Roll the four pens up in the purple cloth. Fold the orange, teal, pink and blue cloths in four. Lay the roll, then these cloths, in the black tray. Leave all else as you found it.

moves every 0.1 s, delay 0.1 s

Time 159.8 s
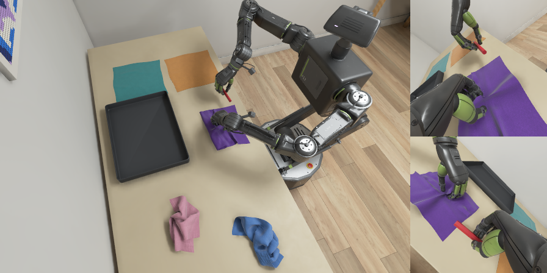C559 R522747471500600500415500448010t515533624i521559626m504557625r487555622l473555609e554690561 L521760426499600503537503407022t515472624i521435625m504434625r488436622l473434609e595715368

L498492498i500504499
L496493498t500504501i500497501m500498501r500496500l500496500
L495495498t499506502m500499501r500494500l500494500
L496497497
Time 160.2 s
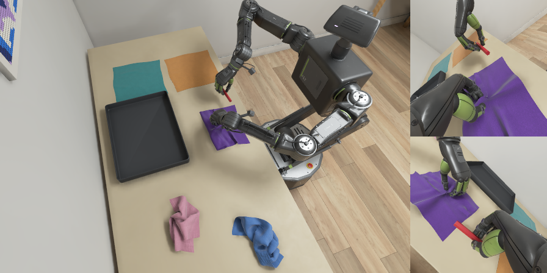C559 R522747471500600500415500448010t515533624i521558625m504557625r487555622l473555609e554690561 L519757425499600503537503407017t516468623i521437625m504435625r488438622l473436609e594714369

L497498497
hold
hold
hold
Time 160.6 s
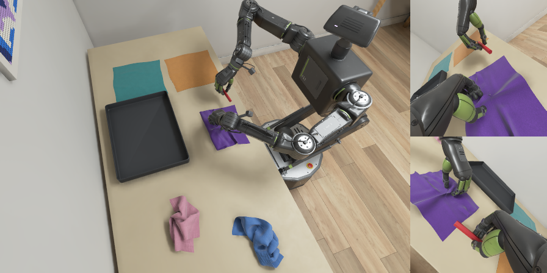C559 R522747471500600500415500448010t515533624i521558625m504557625r487555622l473555609e554690561 L518757424499600503537503407022t515472624i521435625m504435625r488434622l473432609e593714370

L499499500t500499500i500501500r500501500l500501500
L497500499t500498500
L496501499t500499500m500501500
L497501498
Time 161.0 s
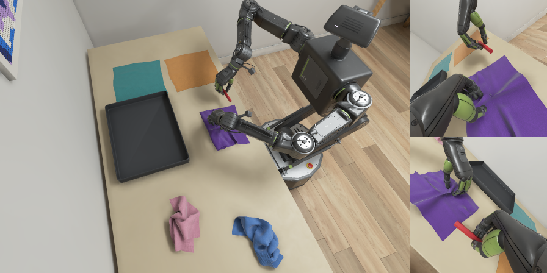C559 R522747471500600500415500448010t515533624i521558625m504557625r487555622l473555609e554690561 L517757424499600503537503407021t515471624i521435625m504435625r488435622l473433609e593714371

L499500499
hold
hold
Lt500495500i500505500m500505500r500506500l500505500
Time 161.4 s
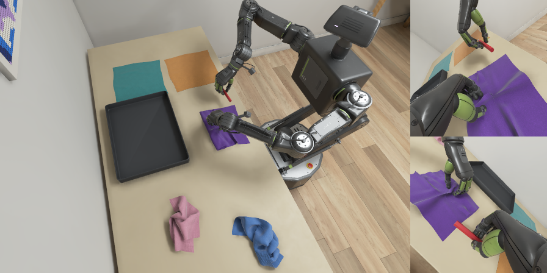C559 R522747471500600500415500448010t515533624i521558625m504557625r487555622l473555609e554690561 L516757424499600503537503407020t515471624i521436625m504436625r488435622l473433609e592714372

hold
Li500505500m500505500r500506500l500505500
Lt500496500i500506500m500505500r500506500l500505500
Lt500496500i500505500m500505500r500506500l500505500
